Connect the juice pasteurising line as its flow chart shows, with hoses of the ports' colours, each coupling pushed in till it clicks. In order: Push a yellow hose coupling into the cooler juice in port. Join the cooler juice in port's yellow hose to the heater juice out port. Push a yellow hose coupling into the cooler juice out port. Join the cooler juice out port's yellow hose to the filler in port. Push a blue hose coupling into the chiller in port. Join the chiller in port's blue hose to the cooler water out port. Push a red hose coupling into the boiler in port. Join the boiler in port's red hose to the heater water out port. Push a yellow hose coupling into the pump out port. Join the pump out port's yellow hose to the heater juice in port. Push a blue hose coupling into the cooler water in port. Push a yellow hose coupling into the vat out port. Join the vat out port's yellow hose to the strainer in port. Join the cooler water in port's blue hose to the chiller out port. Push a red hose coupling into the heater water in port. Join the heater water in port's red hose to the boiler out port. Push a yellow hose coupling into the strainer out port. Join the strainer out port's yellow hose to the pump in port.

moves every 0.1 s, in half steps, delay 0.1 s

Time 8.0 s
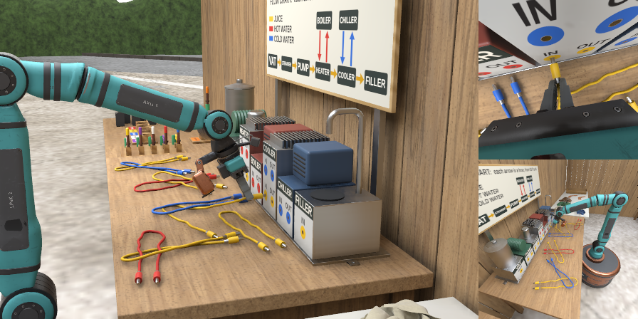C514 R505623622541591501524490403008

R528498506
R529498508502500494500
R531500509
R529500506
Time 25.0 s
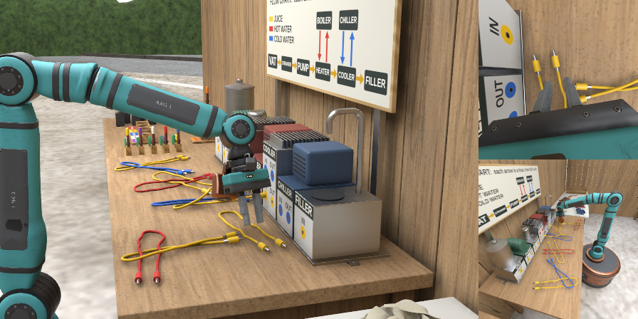C514 R507623568516593467410500456025

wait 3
R498496501
hold
hold
R498498501
hold
hold
R498500499500500500493
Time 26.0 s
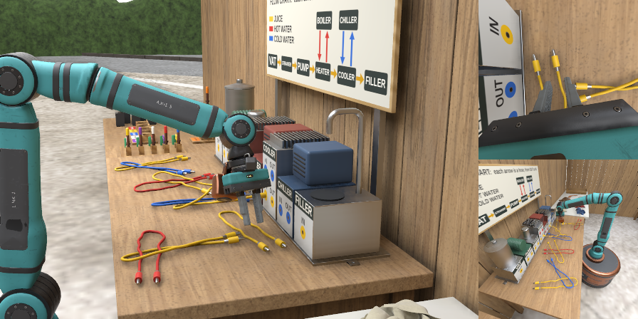C514 R507623568516593467410500456025

R502514492
R505530483
R509546475
R509550475
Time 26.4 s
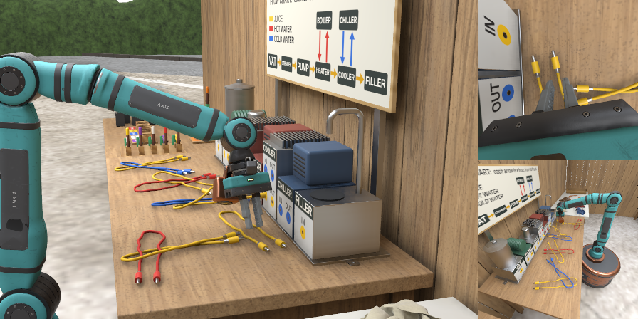C514 R507626566516593467410500456018

R508544479
R506534485
R503520490
hold
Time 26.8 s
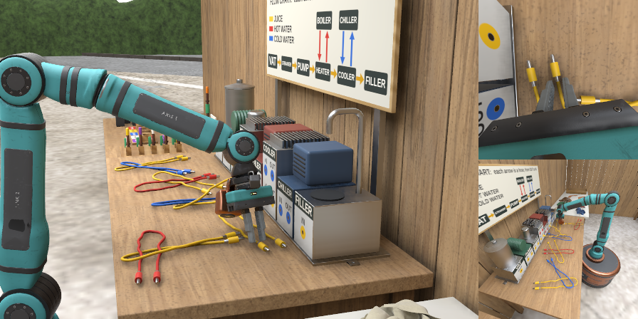C514 R509633563516593467410500456018

hold
hold
hold
R498498501498500499482
hold
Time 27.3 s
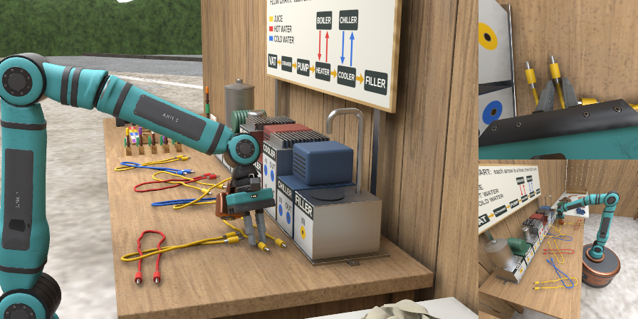C514 R509634563516593467410500456018

hold
hold
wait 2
R499486502
R499470504500496500500
